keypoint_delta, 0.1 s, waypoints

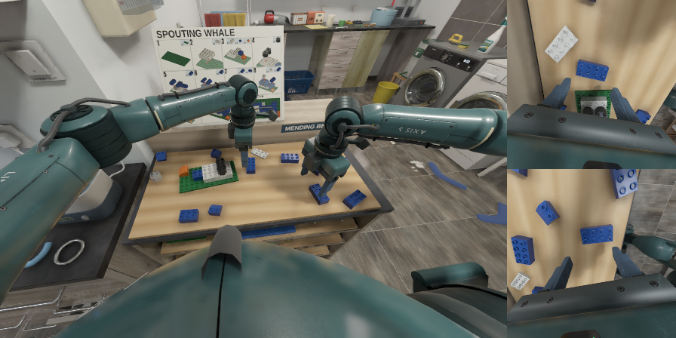R 172 386 298, -1 100 0, 40 1 -92, 74. L -27 386 411, 0 100 0, 1 0 -100, 73. Base. Head -7 48. Camera 464, 0 74 67, 100 0 0

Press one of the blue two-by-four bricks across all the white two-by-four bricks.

R521520492512500504492500496 L517520501503500502501500502 B500500500 E504497
